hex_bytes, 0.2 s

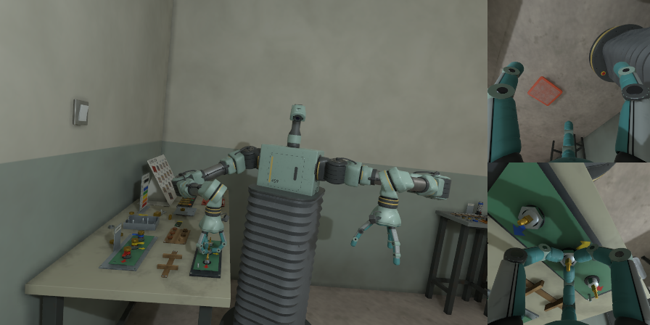R -83 466 994, 0 100 0, 44 1 -90, 19, tips 0 -18 132, 15 9 132, -15 9 132. L 503 338 881, 0 100 0, -93 0 37, 142, tips 0 82 147, 71 -41 147, -71 -41 147. Base. Camera 488, 1 11 99, 99 -11 0

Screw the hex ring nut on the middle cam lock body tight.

8008008008027FE88CF73800800800800800800800800800800800800800800800000800800800800800800800800800800800800
